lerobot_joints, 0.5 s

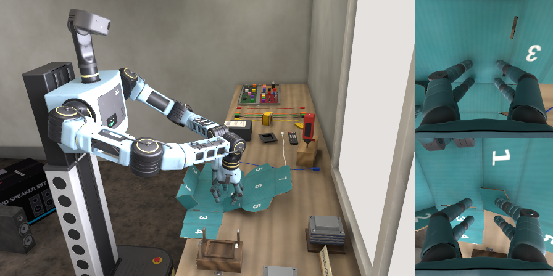R joints 71 14 -82 58 79 -89 44, 532 -83 52, -15 0 -99, 99 0 -15, 37, tips 19 -27 131, 19 26 131, -19 27 131, -19 -27 131. L joints 49 15 -61 78 49 -94 -37, 493 62 18, 0 0 -100, -3 100 0, 38, tips 19 27 131, 19 -27 131, -19 -26 131, -19 27 131. Torso joints 651. Base. Camera 686 -1113 776, -18 89 -42, 98 17 -6
{"right_j1.pos": 71.3, "right_j2.pos": 13.5, "right_j3.pos": -82.2, "right_j4.pos": 57.9, "right_j5.pos": 78.7, "right_j6.pos": -89.1, "right_j7.pos": 43.6, "right_grip.pos": 33, "right_thumb_x.pos": 18.5, "right_thumb_y.pos": -26.8, "right_thumb_z.pos": 130.7, "right_index_x.pos": 18.6, "right_index_y.pos": 26.0, "right_index_z.pos": 130.6, "right_middle_x.pos": -18.6, "right_middle_y.pos": 26.9, "right_middle_z.pos": 131.1, "right_ring_x.pos": -18.6, "right_ring_y.pos": -26.6, "right_ring_z.pos": 130.9, "left_j1.pos": 49.2, "left_j2.pos": 15.5, "left_j3.pos": -61.3, "left_j4.pos": 78.3, "left_j5.pos": 48.6, "left_j6.pos": -94.4, "left_j7.pos": -37.3, "left_grip.pos": 34, "left_thumb_x.pos": 18.6, "left_thumb_y.pos": 26.8, "left_thumb_z.pos": 131.2, "left_index_x.pos": 18.6, "left_index_y.pos": -27.0, "left_index_z.pos": 131.2, "left_middle_x.pos": -18.6, "left_middle_y.pos": -25.9, "left_middle_z.pos": 131.3, "left_ring_x.pos": -18.6, "left_ring_y.pos": 26.8, "left_ring_z.pos": 131.1, "t1.pos": 650.6, "forward.pos": 0.0, "left.pos": 0.0, "turn_left.pos": 0.0}

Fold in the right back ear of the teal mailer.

{"right_j1.pos": 72.2, "right_j2.pos": 19.6, "right_j3.pos": -81.8, "right_j4.pos": 66.5, "right_j5.pos": 79.8, "right_j6.pos": -90.8, "right_j7.pos": 46.0, "right_grip.pos": 33, "right_thumb_x.pos": 18.5, "right_thumb_y.pos": -26.7, "right_thumb_z.pos": 130.7, "right_index_x.pos": 18.6, "right_index_y.pos": 27.7, "right_index_z.pos": 131.6, "right_middle_x.pos": -18.6, "right_middle_y.pos": 26.9, "right_middle_z.pos": 131.0, "right_ring_x.pos": -18.6, "right_ring_y.pos": -26.7, "right_ring_z.pos": 130.8, "left_j1.pos": 48.7, "left_j2.pos": 15.3, "left_j3.pos": -61.7, "left_j4.pos": 77.2, "left_j5.pos": 48.1, "left_j6.pos": -93.2, "left_j7.pos": -37.3, "left_grip.pos": 41, "left_thumb_x.pos": 19.3, "left_thumb_y.pos": 29.2, "left_thumb_z.pos": 131.9, "left_index_x.pos": 18.6, "left_index_y.pos": -31.8, "left_index_z.pos": 132.2, "left_middle_x.pos": -18.6, "left_middle_y.pos": -26.9, "left_middle_z.pos": 131.3, "left_ring_x.pos": -18.6, "left_ring_y.pos": 24.5, "left_ring_z.pos": 131.2, "t1.pos": 649.6, "forward.pos": -0.1, "left.pos": -0.1, "turn_left.pos": 0.0}
